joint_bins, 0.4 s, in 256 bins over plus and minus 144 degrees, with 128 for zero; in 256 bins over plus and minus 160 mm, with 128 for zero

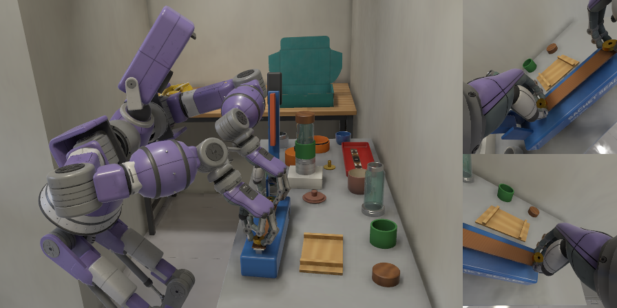R joints 145 66 -104 117 68 -71 62, 546 -264 100, -1 0 -100, 99 -12 -1, 19, tips 14 29 124, 24 63 125, 6 64 125, -10 40 59. L joints 141 14 -98 105 67 -82 90, 524 -66 99, 0 1 -100, -100 6 0, 19, tips 15 -29 124, 24 -63 125, 6 -63 125, -10 -41 59. Torso joints 295. Base. Camera 827 -1176 682, -32 87 -37, 95 32 -6

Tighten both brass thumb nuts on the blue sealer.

127 123 127 128 125 117 148 12 129 129 128 128 128 128 128 128 128 128 129 126 126 133 129 129 129 139 109 11 128 128 128 128 128 128 128 128 128 128 128 127 131 128 128 128
